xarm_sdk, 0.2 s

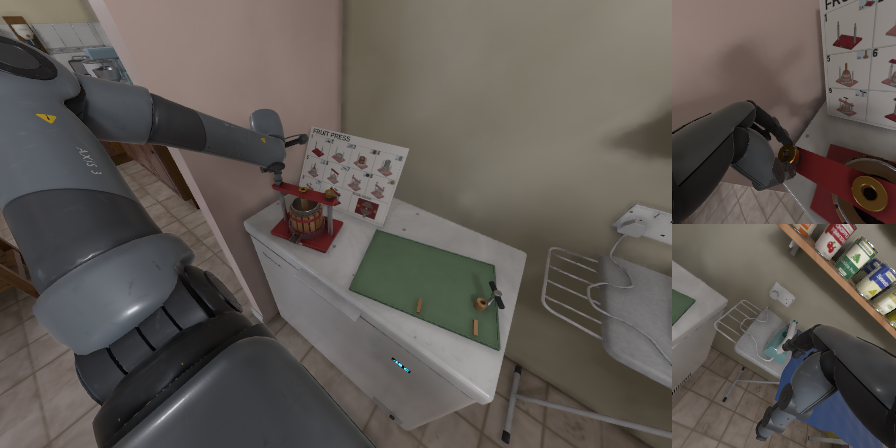R 467 -413 364, 0 0 -100, 100 0 0, 96, tips 17 -13 122, 29 106 123, 6 107 125, -18 107 121. L 457 620 200, 0 -1 -100, -36 -93 1, 10, tips 14 -28 123, 25 -64 126, 6 -44 65, -13 -41 57. Base. Head 42 43. Camera 113 55 594, 54 48 -69, 67 -75 0
right.set_servo_cartesian([467.0, -413.3, 363.9, -179.9, 0.0, 90.0])
right.set_gripper_position(850)
right.move_thumb(16.8, -12.7, 121.9)
right.move_index(29.1, 106.0, 123.5)
right.move_middle(5.6, 107.0, 124.6)
right.move_ring(-18.0, 106.8, 121.1)
left.set_servo_cartesian([456.8, 620.2, 200.2, 179.6, -0.4, -20.9])
left.set_gripper_position(87)
left.move_thumb(13.9, -27.8, 123.0)
left.move_index(25.1, -64.3, 125.5)
left.move_middle(5.6, -43.9, 64.7)
left.move_ring(-13.4, -41.4, 57.3)
base.move(0.0, 0.0, 0.0)
head.move(41.7, 43.3)

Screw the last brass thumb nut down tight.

right.set_servo_cartesian([466.3, -413.4, 364.4, -180.0, 0.0, 90.0])
left.set_servo_cartesian([455.2, 620.6, 200.0, 179.6, -0.6, -39.4])
left.set_gripper_position(0)
left.move_thumb(22.2, -64.0, 107.2)
left.move_index(22.0, -24.1, 103.5)
left.move_middle(5.6, -44.9, 62.9)
left.move_ring(-13.3, -41.5, 57.0)
base.move(-0.1, 0.0, 0.0)
